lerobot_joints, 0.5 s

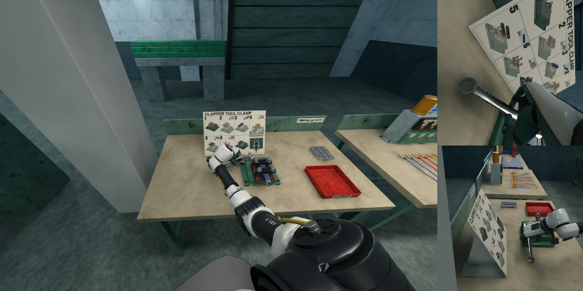R joints 28 13 60 -31 -66 27, 535 -472 907, -23 -41 -88, 84 -55 3, 6, tips 17 31 107, 18 60 108, 6 45 63, -10 42 57, -22 42 52. Torso joints 456. Base. Camera 64 -50 1568, 64 -41 -65, -53 -85 0
{"j1.pos": 28.1, "j2.pos": 13.3, "j3.pos": 60.2, "j4.pos": -30.5, "j5.pos": -66.1, "j6.pos": 27.1, "grip.pos": 6, "thumb_x.pos": 17.4, "thumb_y.pos": 31.1, "thumb_z.pos": 107.5, "index_x.pos": 18.3, "index_y.pos": 59.6, "index_z.pos": 108.2, "middle_x.pos": 6.3, "middle_y.pos": 44.7, "middle_z.pos": 63.5, "ring_x.pos": -10.3, "ring_y.pos": 42.5, "ring_z.pos": 56.6, "little_x.pos": -21.9, "little_y.pos": 41.5, "little_z.pos": 51.8, "t1.pos": 456.0, "forward.pos": 0.0, "left.pos": 0.0, "turn_left.pos": 0.0}

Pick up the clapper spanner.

{"j1.pos": 28.3, "j2.pos": 13.0, "j3.pos": 57.8, "j4.pos": -31.7, "j5.pos": -64.3, "j6.pos": 28.9, "grip.pos": 0, "thumb_x.pos": 17.4, "thumb_y.pos": 34.4, "thumb_z.pos": 104.0, "index_x.pos": 19.0, "index_y.pos": 54.8, "index_z.pos": 106.1, "middle_x.pos": 6.3, "middle_y.pos": 44.8, "middle_z.pos": 63.4, "ring_x.pos": -10.3, "ring_y.pos": 42.6, "ring_z.pos": 56.2, "little_x.pos": -21.5, "little_y.pos": 41.5, "little_z.pos": 51.9, "t1.pos": 456.1, "forward.pos": -0.1, "left.pos": 0.0, "turn_left.pos": 0.0}
